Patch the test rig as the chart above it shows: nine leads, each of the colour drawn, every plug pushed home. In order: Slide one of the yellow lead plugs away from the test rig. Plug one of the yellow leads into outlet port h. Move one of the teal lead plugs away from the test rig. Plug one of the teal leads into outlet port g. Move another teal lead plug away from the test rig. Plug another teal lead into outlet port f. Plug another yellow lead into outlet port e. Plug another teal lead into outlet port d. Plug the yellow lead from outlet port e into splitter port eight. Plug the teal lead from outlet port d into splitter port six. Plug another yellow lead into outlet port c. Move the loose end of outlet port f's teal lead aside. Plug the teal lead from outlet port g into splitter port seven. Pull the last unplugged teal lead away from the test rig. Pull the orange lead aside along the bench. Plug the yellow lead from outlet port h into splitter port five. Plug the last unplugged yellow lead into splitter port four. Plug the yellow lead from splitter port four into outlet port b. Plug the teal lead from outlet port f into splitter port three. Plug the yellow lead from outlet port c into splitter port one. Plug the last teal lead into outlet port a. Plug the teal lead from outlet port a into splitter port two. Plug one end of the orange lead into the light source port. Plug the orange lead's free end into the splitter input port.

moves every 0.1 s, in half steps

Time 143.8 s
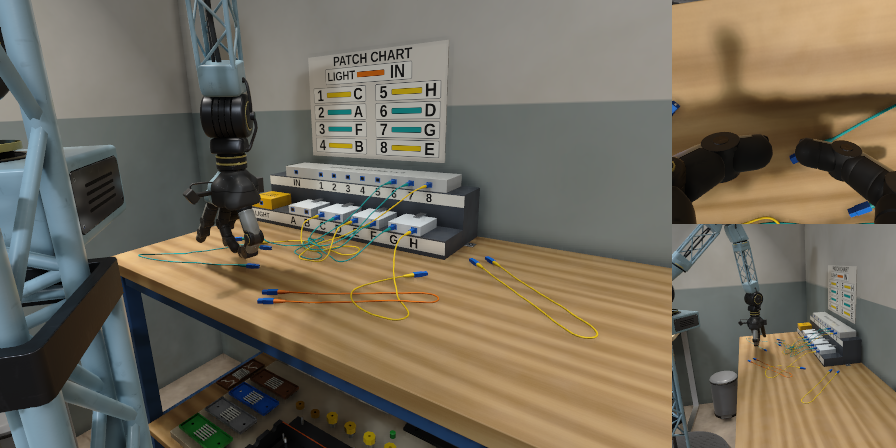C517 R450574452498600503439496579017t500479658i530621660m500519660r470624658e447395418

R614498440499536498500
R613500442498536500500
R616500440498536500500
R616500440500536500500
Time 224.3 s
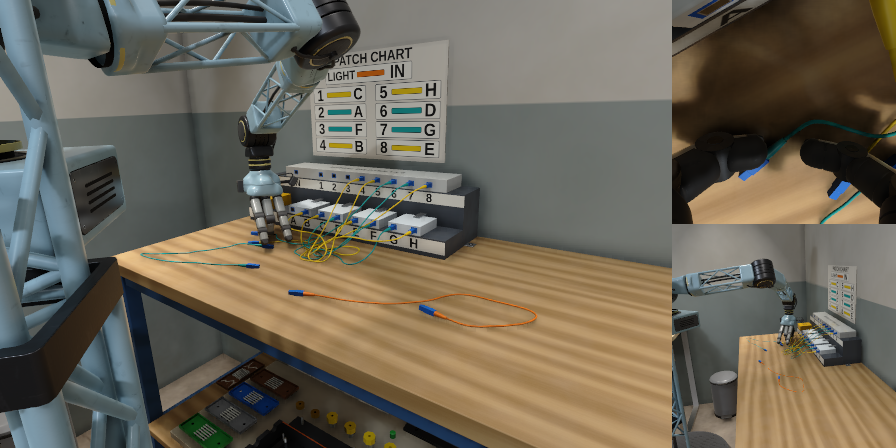C517 R450586523501600494536494407024t500475658i530624657m500523660r470625657e493470432

R502502499510500509500
R500502500511500507500
R500502498509502506500
hold
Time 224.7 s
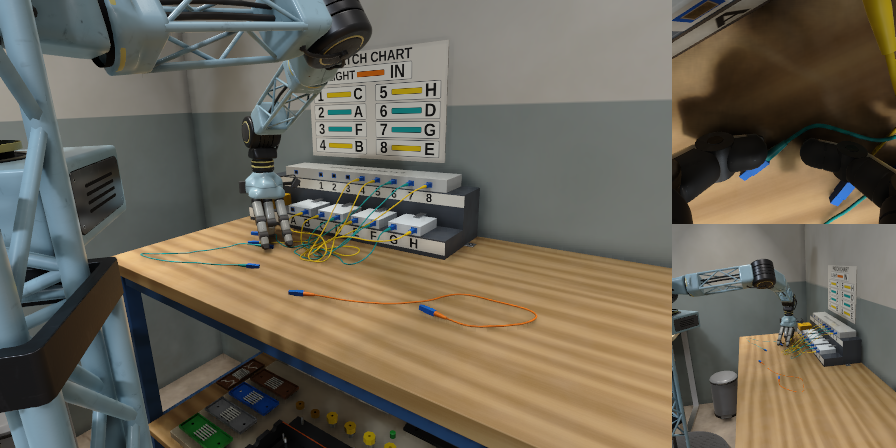C517 R450587523496600501536502407024t500475658i530624657m500523660r470625657e497470428

R500500500503500503500
hold
hold
Ri500499500
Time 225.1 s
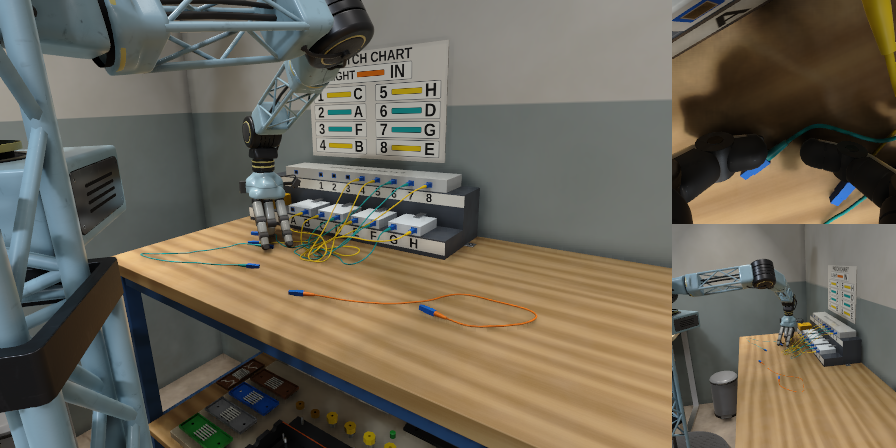C517 R450587523496600501536503407024t500475658i530625657m500523660r470625657e498470427

R503500503
Ri500500499
R503502505i500503496
R503502505i500505495
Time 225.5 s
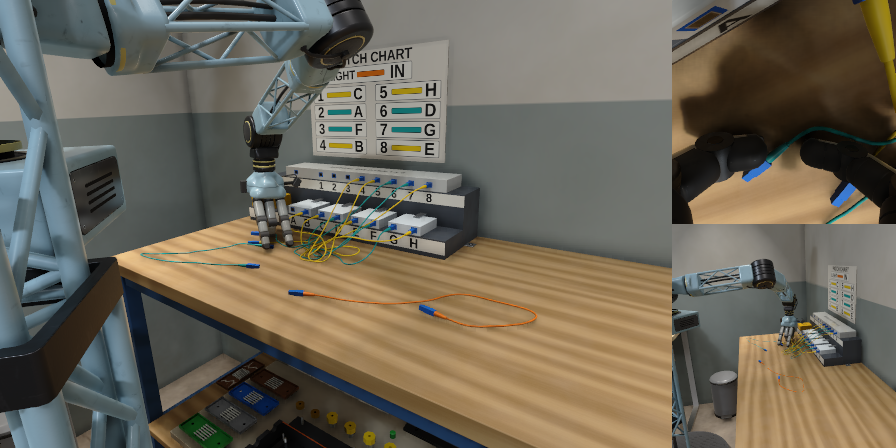C517 R451587524496600501536502407024t500475658i530623658m500523660r470625657e497470427

Ri500505494
hold
R502502500i500504494
Ri500505494
Ri500506492
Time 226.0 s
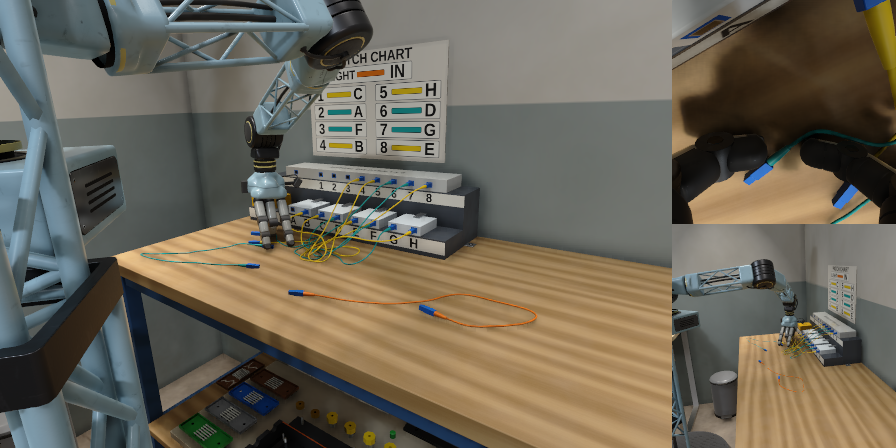C517 R451587524496600501536503407024t500475658i530625657m500523660r470625657e497471428

R500500500i500507491
Ri500508490
R499500498503500503500i500508490
R499498498503500505500i500505494
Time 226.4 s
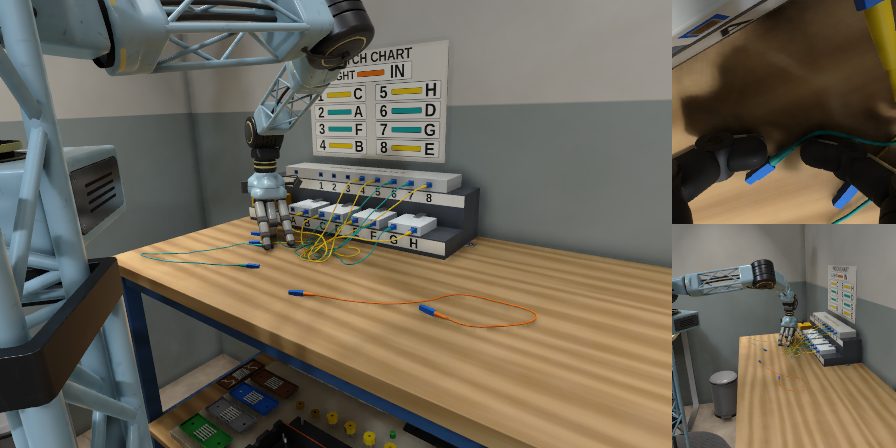C517 R451587524495600502536503407024t500475658i530628654m500523660r470625657e498471427

R499498496503500505500i500501500
R497500497i500499501
R495502495i500497503
R495500495i500495504
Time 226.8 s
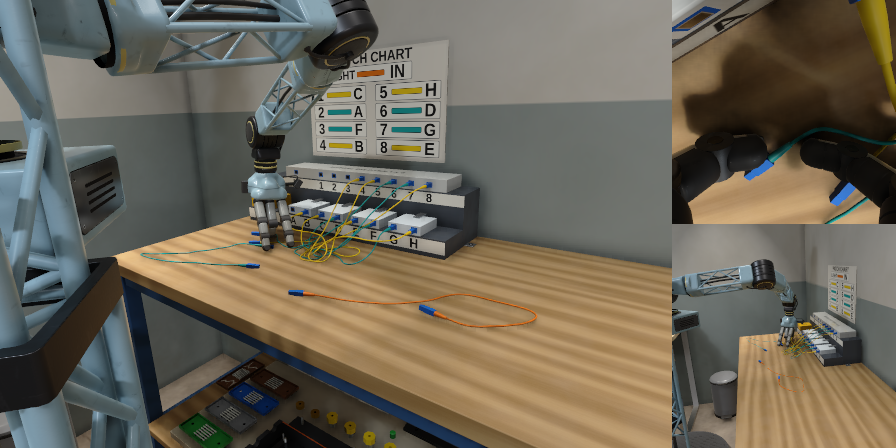C517 R451587523493600503536505407024t500475658i530628653m500523660r470625657e499471426

R497500495502500500500i500494505
Ri500494505
hold
R498502500i500495505
Ri500494506
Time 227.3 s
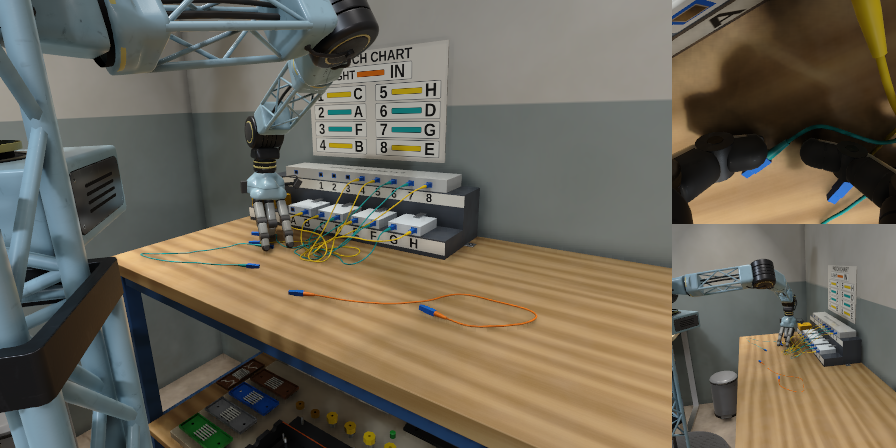C517 R451587523494600503536505407024t500475658i530627655m500523660r470625657e499470425

hold
Ri500494506
R498502500500502500500t500502500i500496503m500498500
R498502500495506497500t500501500i500498502
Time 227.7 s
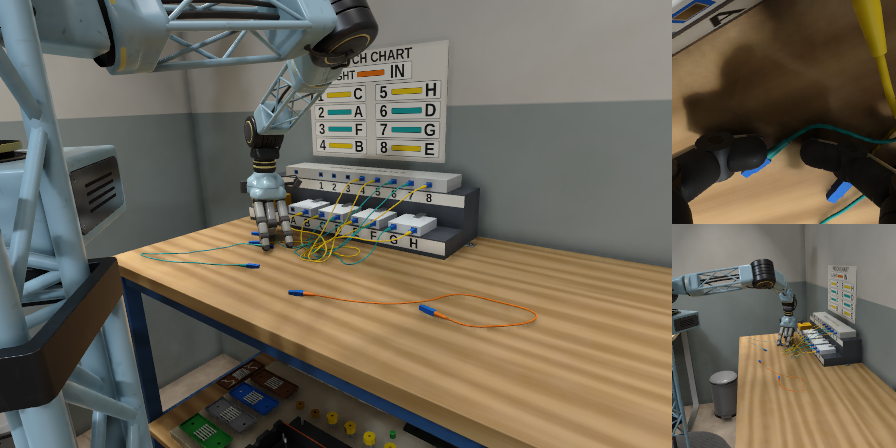C517 R451586523494600502536504407024t500475658i530625657m500522660r470625657e499470426

R498502501488508491500t500503499i500498502m500496498r500497503
R497502503484508488500t500502500i500502498m500498500r500500501
R500500502486510488500i500502498m500498499
R500498500490520491500t500500501m500500501r500501499e476500521
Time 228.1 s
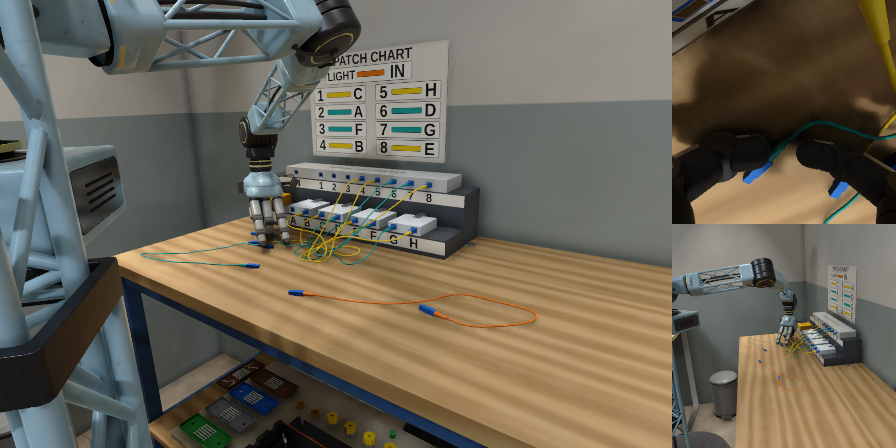C517 R450587523501600493531493405019t500478658i530622659m500519659r470624657e492469432

R502498500493532496500t500500499m500499500
R500500500496538499500t500502499i500501499m500496499r500497503
R500500500498538500500t500501500i500504496m500500501r500501499
R500500500496536499500i500504496m500501501
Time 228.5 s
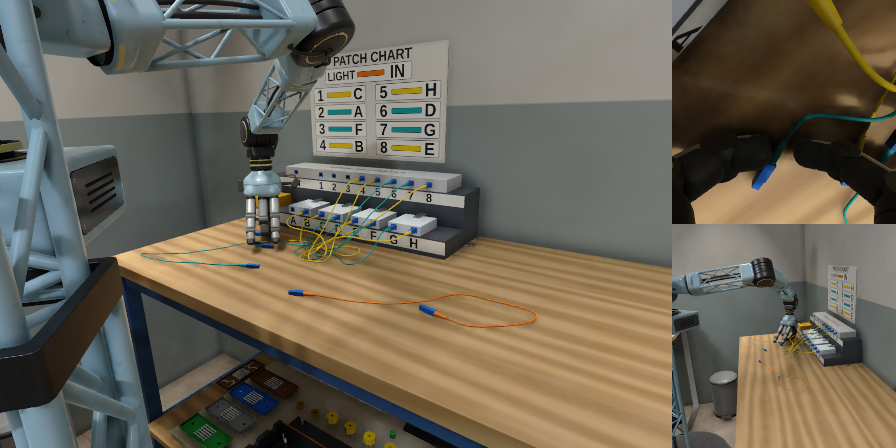C517 R451586523501599489507489401016t500478657i530621660m500517659r470624658e490469434

R500500500496532501500r500501499e500508502
R500500500498520500500r500503497
R500500500500508500500
hold
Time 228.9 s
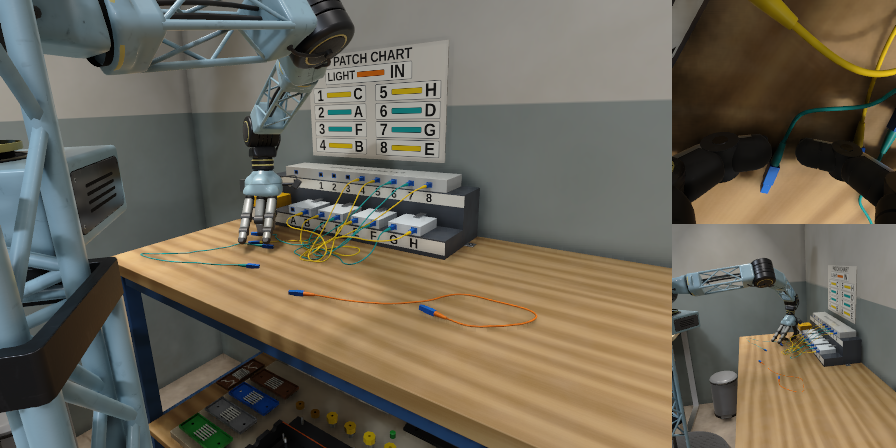C517 R451586523499599488491488401017t500478658i530622660m500519660r470622659e490469434

hold
R500500498502504500500i500503497m500499500r500502498
R501502496504508499500t500502500m500498500
Rt500505500m500495500
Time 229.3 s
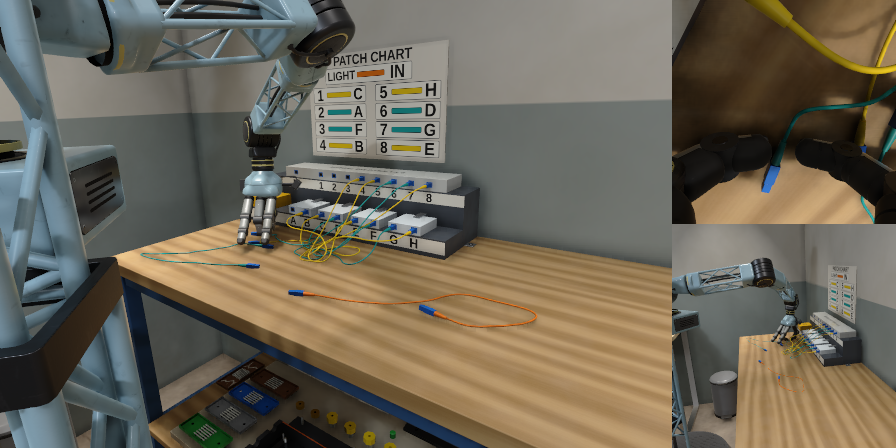C517 R451587523499599489488489401017t500479658i530621660m500518660r470622660e491469433

Rm500495500r500503497
Rt500504500m500495500
Rt500504500m500495500
Rm500495500
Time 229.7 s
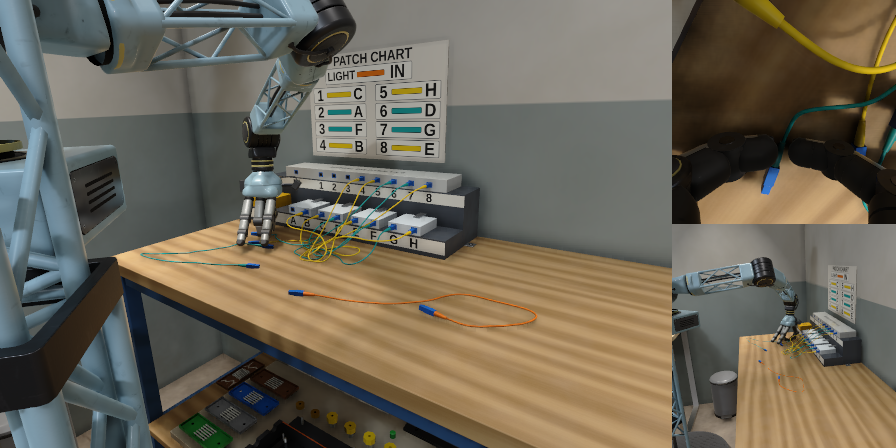C517 R451587522499599490487490401006t500483658i530621661m500513660r470621660e491469433

Rt500504500m500495500
Rt500504500m500495500
Rt500504500
Rt500502498m500495497
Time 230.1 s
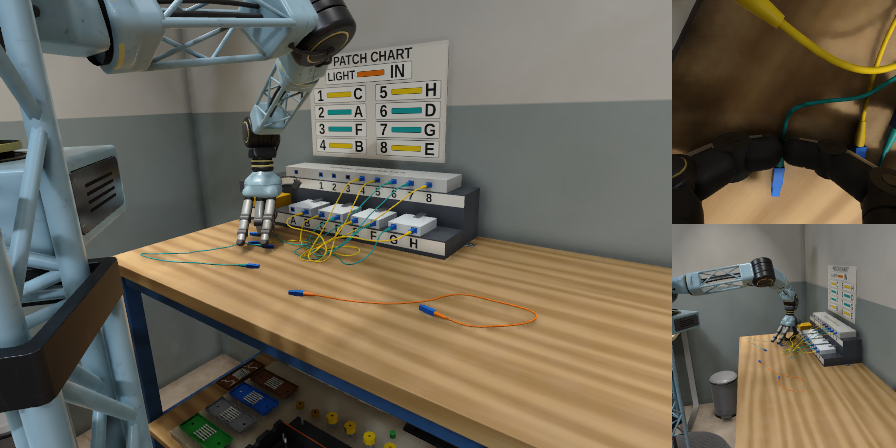C517 R451587522499599490487489401000t500487659i530621661m500508661r470621661e491469433

Rt500508494i500500499m500485490r500500499
Rt500514490i500497503m500476482r500497503
Rt500516489i500494505m500474480r500494505
Rt500517488i500494505m500473479r500494505
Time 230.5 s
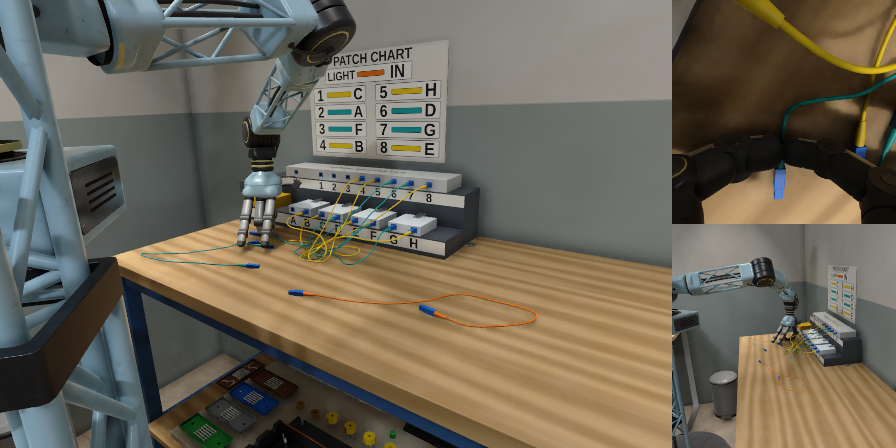C517 R451587522499599490487489401000t500487658i530617664m500507660r470617664e491469433

Ri500493505r500493505
Ri500494504r500494504
Ri500496503r500496503
R500498500500502500500i500495503r500495503
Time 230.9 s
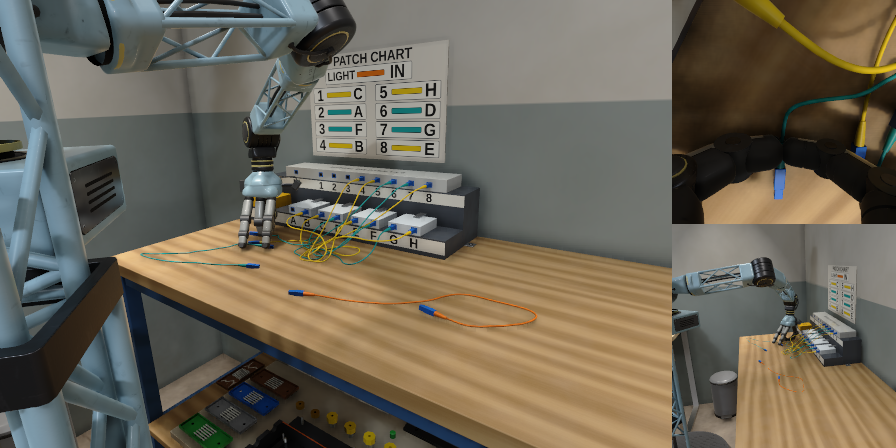C517 R451587522499599490487489401000t500487658i530609669m500508660r470609669e491469433

R498486501499510498500
R493474502499520496500i500498501r500498501
R484470506500530494500i500497501r500497501
R478474507497536495500i500496502r500496502
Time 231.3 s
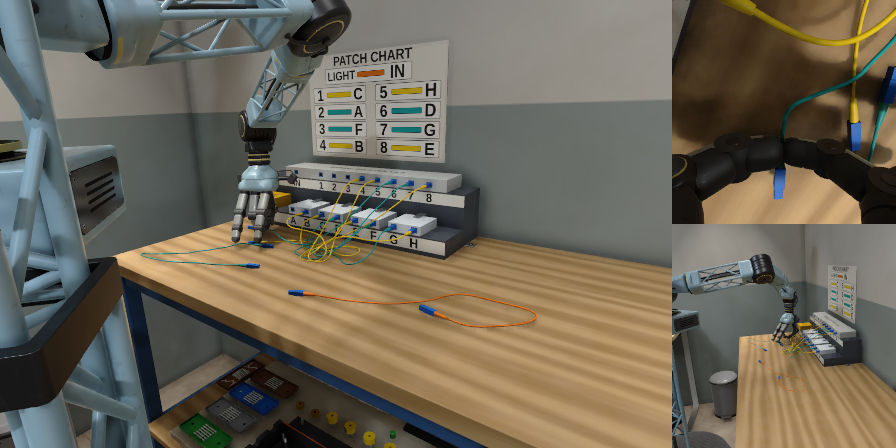C517 R448582523500599489471490405000t500487658i530604672m500508660r470604672e489465434

R472480512497538495500e478488515
R469488515497538495500i500495503r500495503e475496518
R464492520499536498500e472500522
R459494523499534498500e468498523
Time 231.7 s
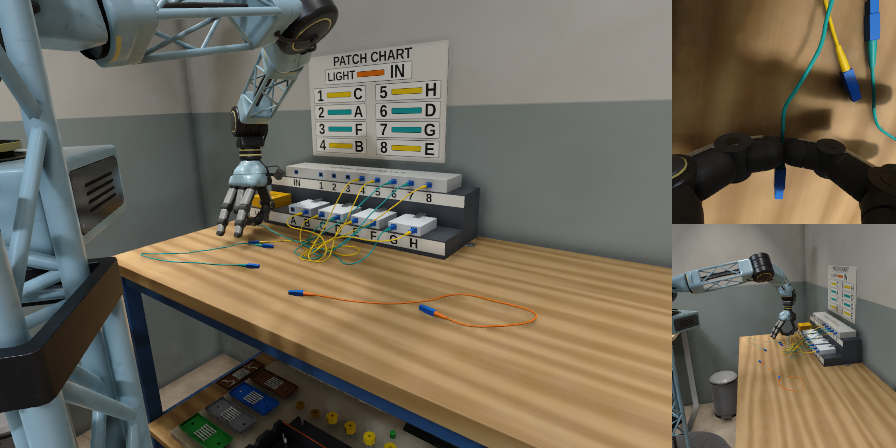C517 R442580527499599488447489416000t500487658i530599675m500507660r470599675e484463438

R457494524499530498500e468504523
R453496525498524500500e465506524
R454498528500518500500e465508524
R456498526500514500500
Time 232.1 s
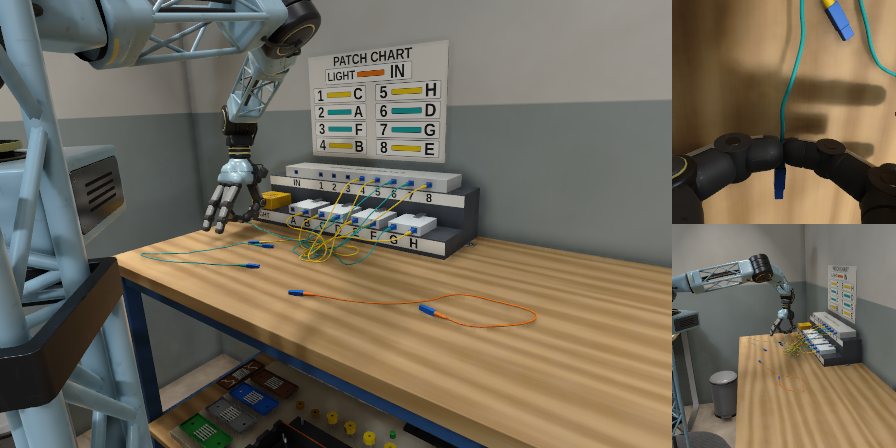C517 R432579532498599487434489426000t500487658i530598675m500507660r470598675e476464443

R464500520500510500500
R473500516502508500500
hold
hold
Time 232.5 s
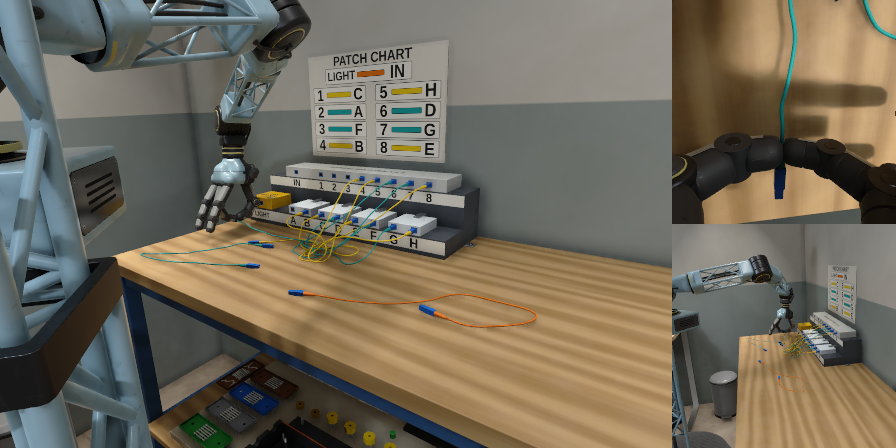C517 R428579535497599488430490429000t500487658i530598675m500508660r470598675e472465446

hold
R498498500
hold
hold
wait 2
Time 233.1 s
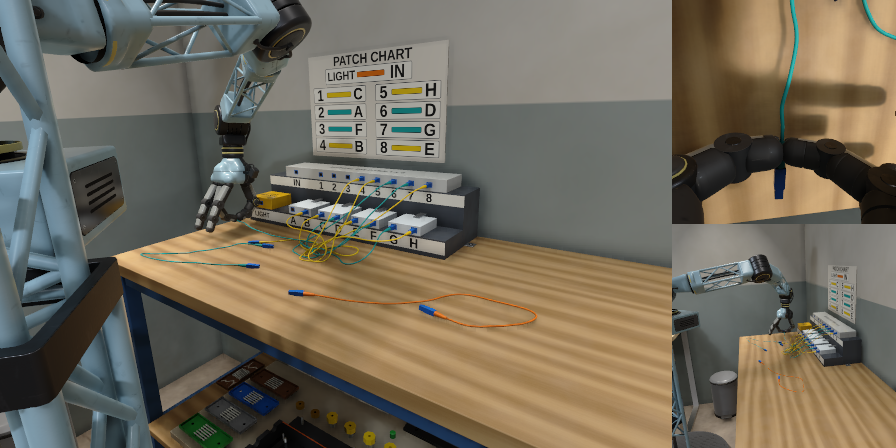C517 R428579535497599488430490429000t500487658i530598675m500507660r470598675e472465446

R501480494500502498500
R504458484501508496500
R513432474501518496500e518440476
R521420464499528496500e528432464
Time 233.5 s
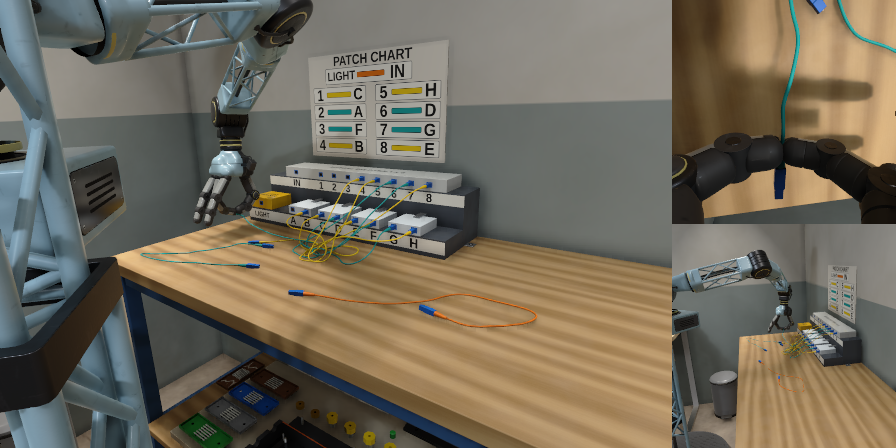C517 R429572532499599489426492433000t500487658i530598675m500508660r470598675e474458443

R535420459499538496500e533430457
R546430456499548498500
R556440458498554500500
R563446462498556501500
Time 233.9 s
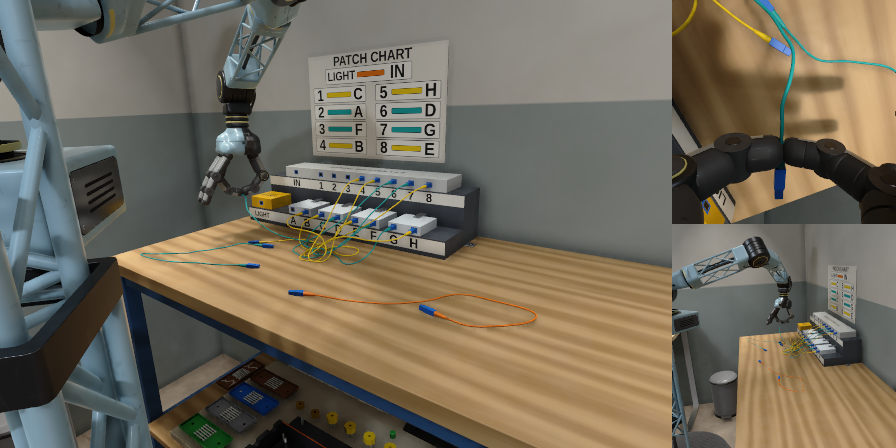C517 R437557524498599490409494460000t500487658i530598675m500507660r470598675e481443433

R570452468498556501500
R575456473500556502500e538462448
R579464480500556502500e535470451
R584470486498556501500e530474456
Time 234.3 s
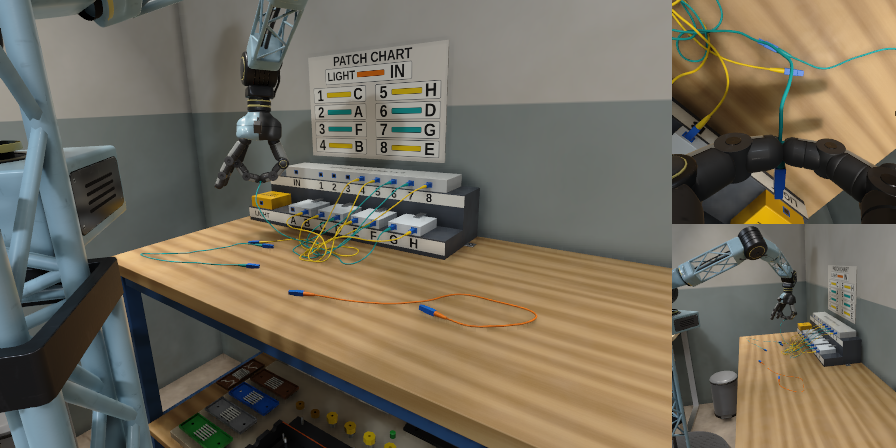C517 R452548518493599492400493499000t500487658i530598675m500507660r470598675e489434422

R587476489498556500500e524478463
R590480494498554500500e523484466
R594488496498550500500e521494474
R596498503498546500500e519504482
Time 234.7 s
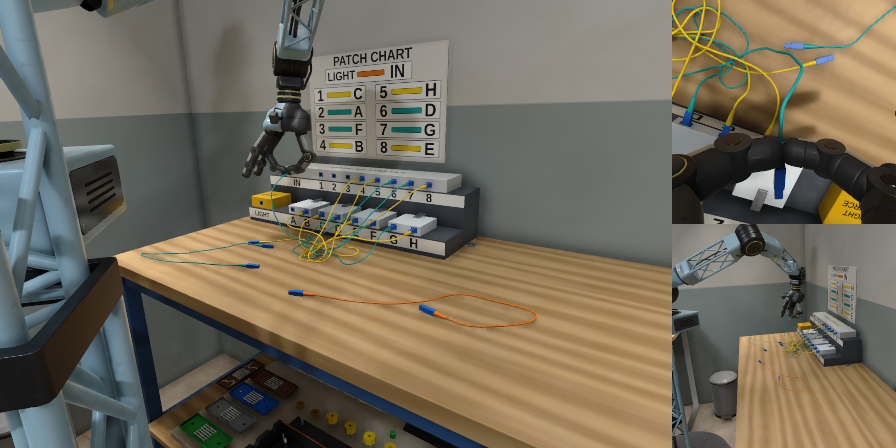C517 R471544516490599494407493537000t500487658i530598675m500507660r470598675e493431415

R595510509496540499500e516520494
R593520517496532499500e515534506
R585528529496524499500e509548521
R577528540499518498500e503552530
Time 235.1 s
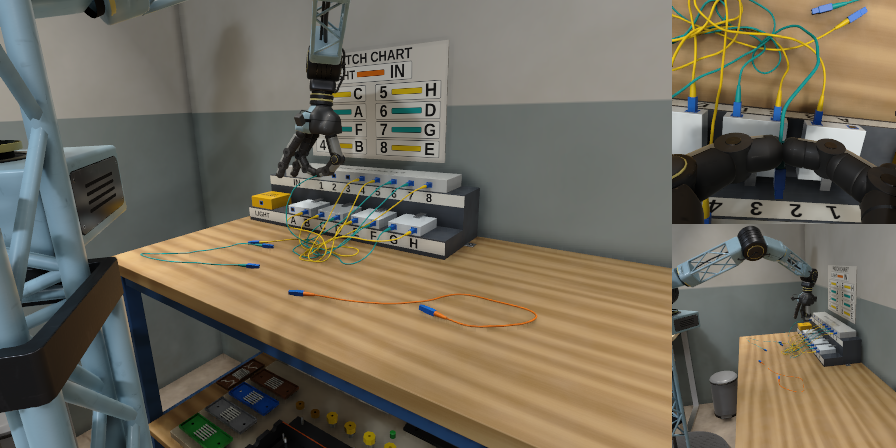C517 R490547520489599494419494558000t500487658i530598675m500507660r470598675e497437416

R554524538
R534516531
R515508516500500498500
hold
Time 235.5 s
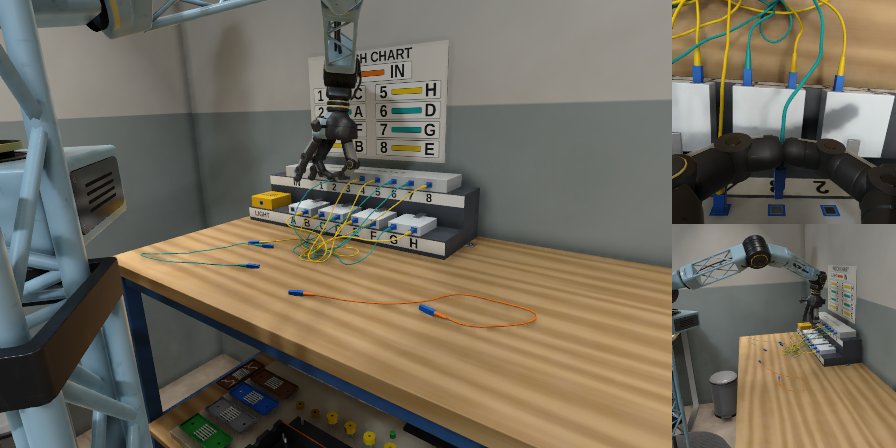C517 R498551526489599494422495562000t500487658i530598675m500507660r470598675e496445421

hold
hold
R502500507t500516490m500474481
R508500510t500512492i500499500m500479485r500499500
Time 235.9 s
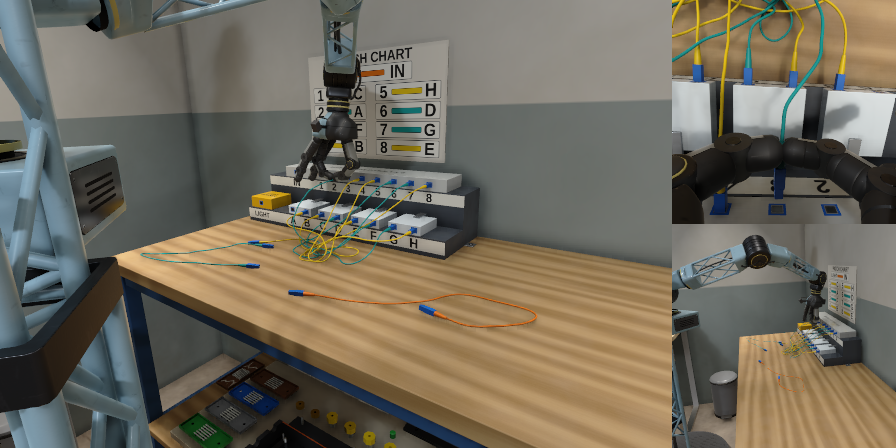C517 R498551526489599494422495562000t500487658i530598675m500507660r470598675e496445421

R507500512502500500500t500509495m500484489
R506500508t500507496m500487492
Rt500505497i500498500m500489493r500498501
Ri500498501m500491494
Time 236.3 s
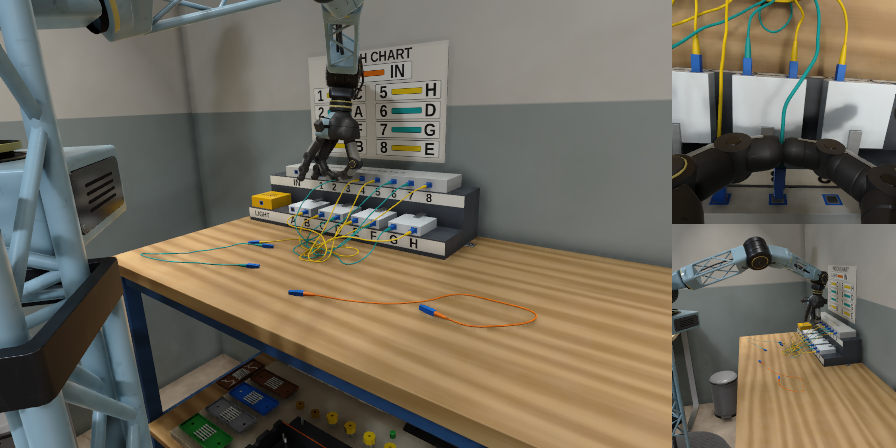C517 R500551528489599495422494562000t500487658i530597676m500507660r470597676e495446422

Rt500504498i500497501m500492495
Rt500503498m500493495r500499500
Ri500499500m500493496
Ri500502499m500494496r500501499
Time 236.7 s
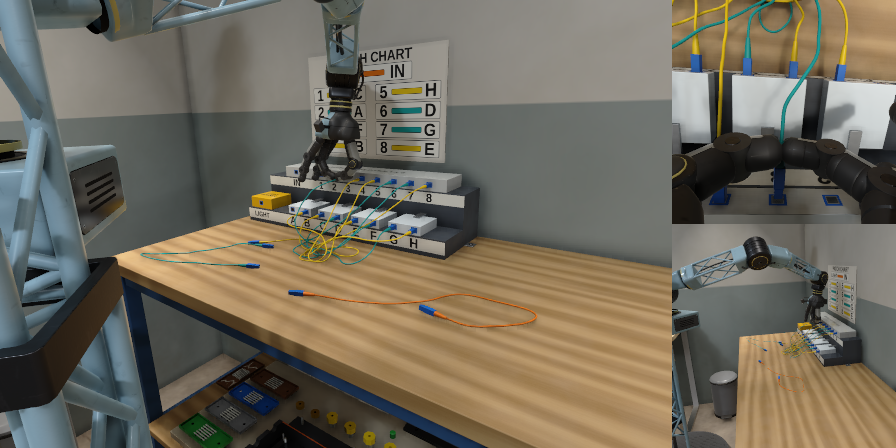C517 R500551528489599495422494562000t500487658i530594677m500507660r470595677e495446422

R500500500t500503499i500504498r500503498
R502500500i500505498r500504498
Ri500505498m500495497r500505498
Ri500505498r500504498
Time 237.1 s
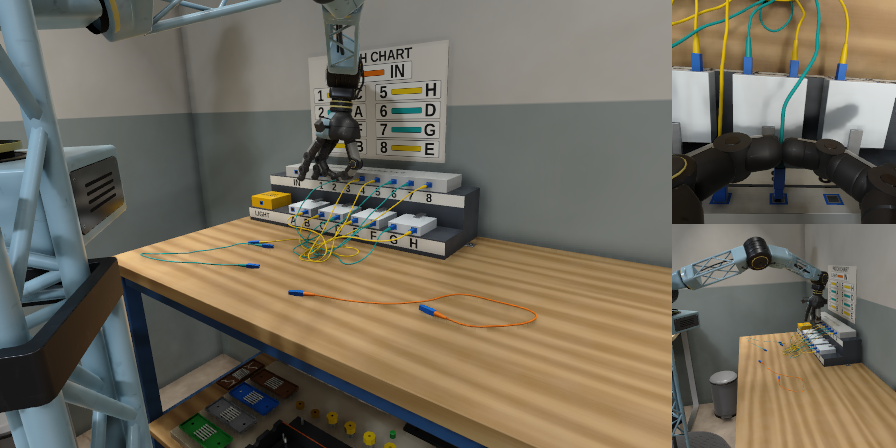C517 R500551528489599495422494562000t500487658i530600674m500507660r470600674e495447422

R498500500i500504498r500504498
hold
R500500502t500502499i500502498r500503498
R501502502i500502499
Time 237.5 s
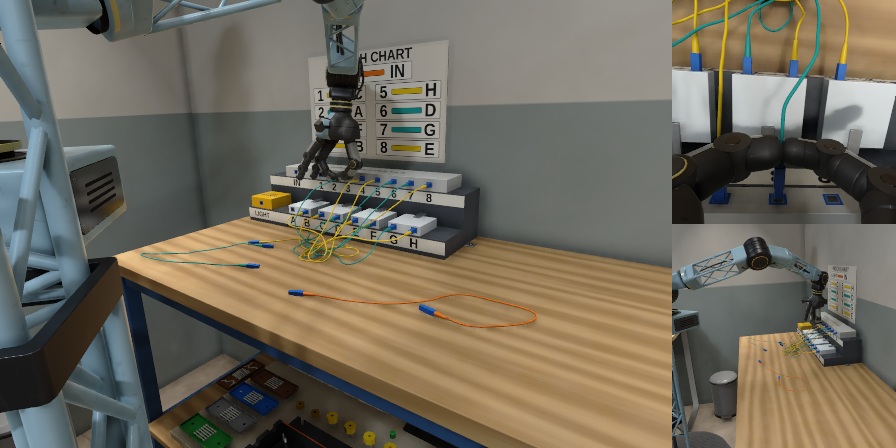C517 R500551528489599495422494562000t500487658i530603672m500507660r470603672e495447422

R503502505i500502499r500502499
R505502505
R505500505
R503500503
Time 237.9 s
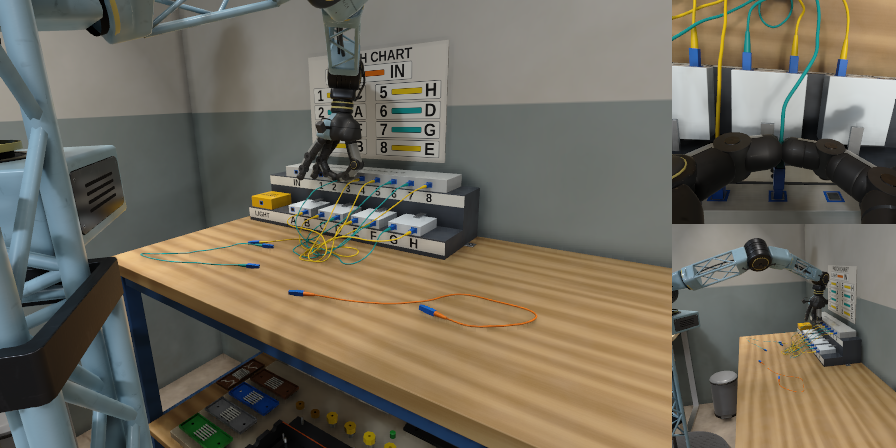C517 R501551529489599495422494562000t500487658i530604672m500507660r470605671e495448423

R503498503
hold
hold
hold
R500500502497500495500
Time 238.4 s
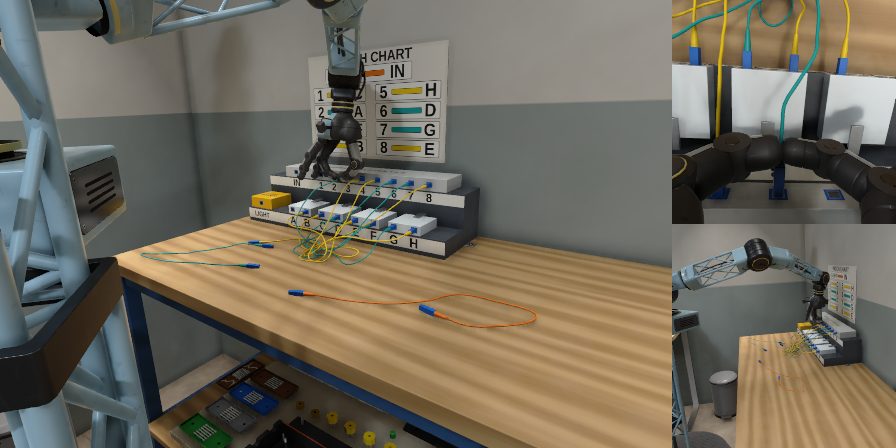C517 R501551530489599495422494562000t500487659i530604672m500507660r470605671e495448424

R500500502492500490500
R497500503487500485500
R499500504482500479500
R499500504479500476500
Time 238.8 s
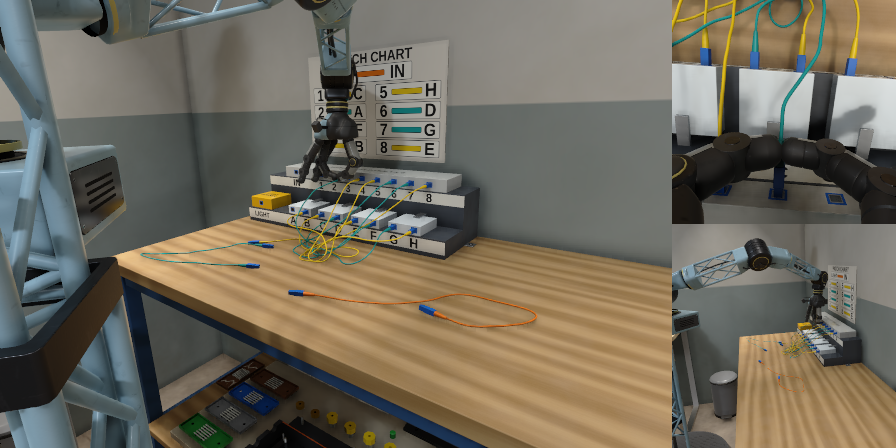C517 R501551530498599487422507562000t500487659i530604672m500507660r470605671e489448429

R497502503480500474500
R499502504480500472500
R500500502480500472500
R499500504480500474500
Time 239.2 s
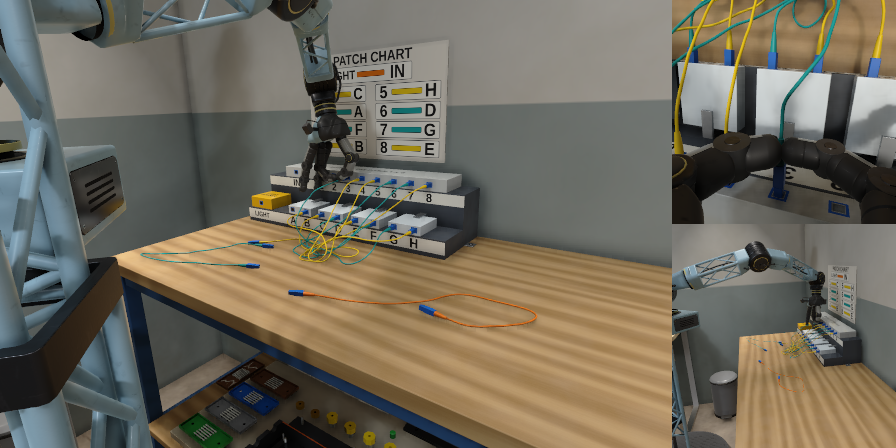C517 R501551530515595474425528560000t500486659i530604672m500507661r470605671e477450439

R499502504480500474500
R500500502481500477500
R500502502481500479500
R501504502482500481500
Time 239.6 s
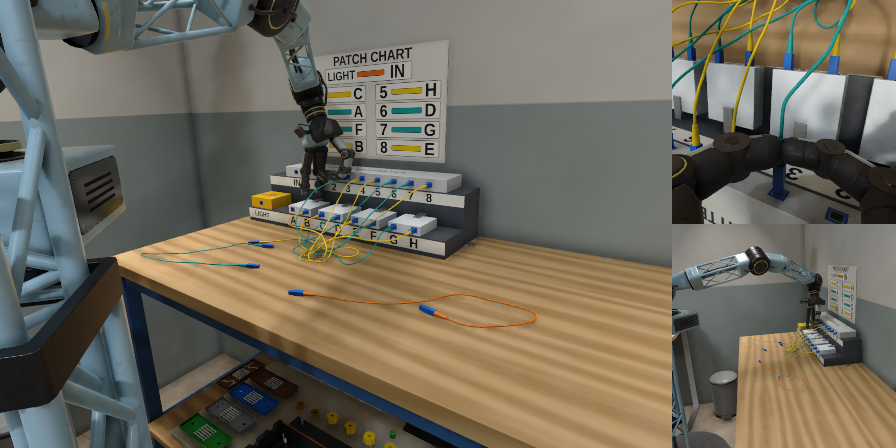C517 R501551530529588463430546555000t500486659i530604672m500507661r470604671e467456446

R500504502486500482500
hold
hold
hold
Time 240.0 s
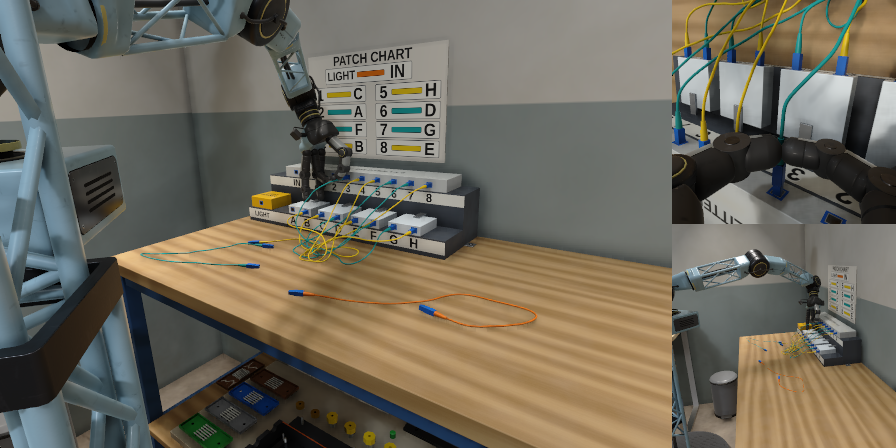C517 R501551530535584459433553552000t500486659i530604672m500507661r470605671e463458449

hold
R499502496504504507500t500503498e522494487
R492498490512506517500i500498501r500498501
R488492491520506526500i500497501r500497501
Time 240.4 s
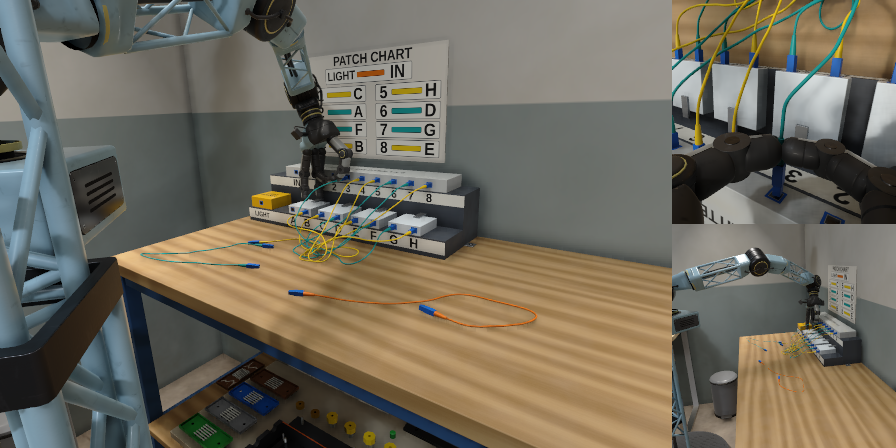C517 R500551529530588462431547555000t500486659i530604672m500507661r470604672e468455446

R476490498525504531500i500497502r500497502
R471490507527502533500i500498501r500498501
R473492510527502533500i500498501r500498501
R472492512527502533500
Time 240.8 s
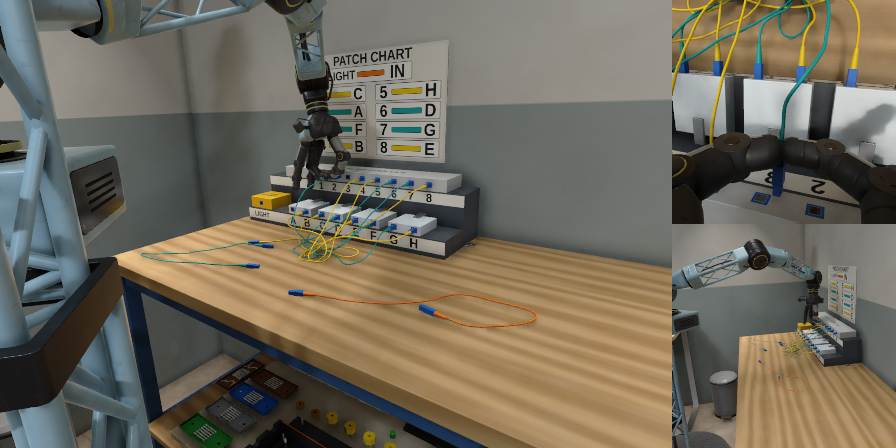C517 R494550530510597478425522562000t500487659i530601673m500507661r470601673e479447436

R470492513527502533500e565494446
R472492514529502534500e567500447
R476496515528504536500
R476496515529504534500
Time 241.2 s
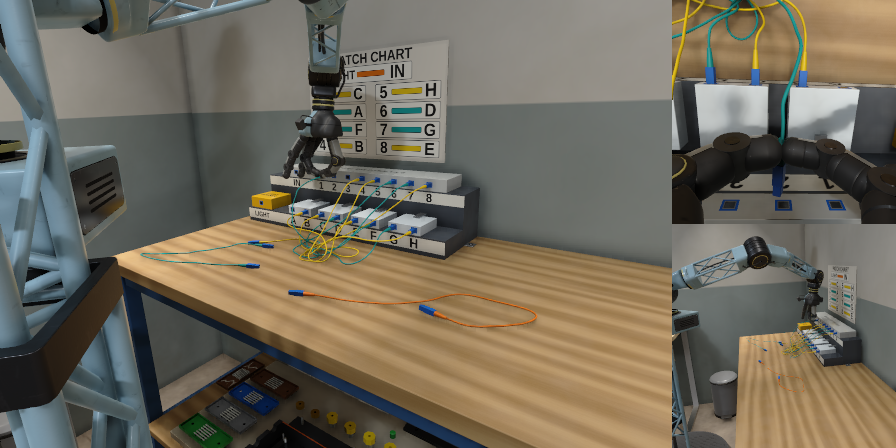C517 R488549534488599497424493564000t500487658i530600674m500507661r470600674e491446426

R476500515529506534500
R478500515531506534500
R480502516531508534500
R479502518531508534500
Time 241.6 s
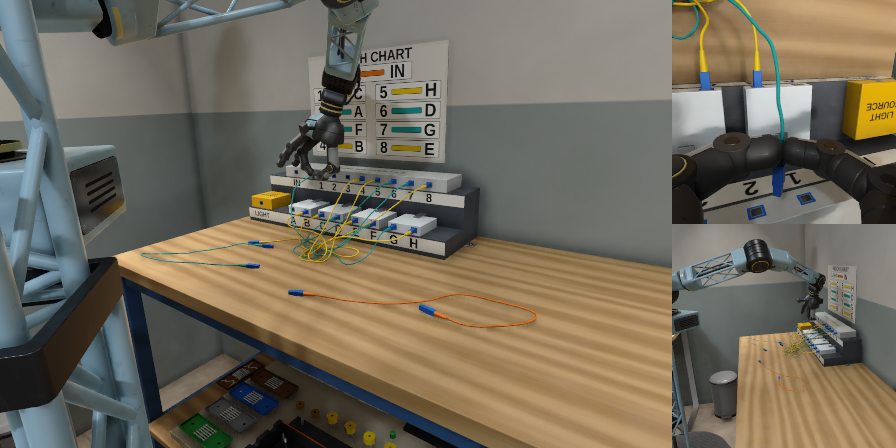C517 R483549537467593517431464563000t500487658i530600674m500507661r470600674e503451416

R477504517531508534500
R482502516531508532500
R484502515531508532500e558582442
R488502514533506533500e557602438
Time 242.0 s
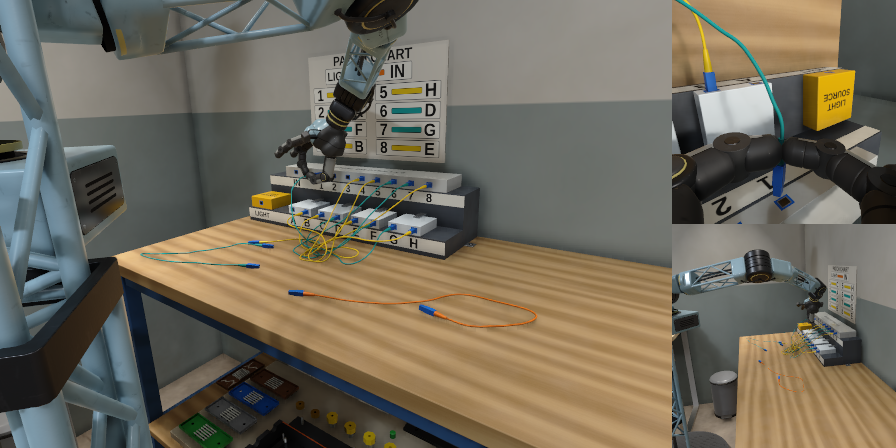C517 R479550541451580534443441558000t500487658i530600674m500507661r470600674e514463405

R495506511533506533500
R502506509534506531500
R504504507532506529500
R504504507525506523500
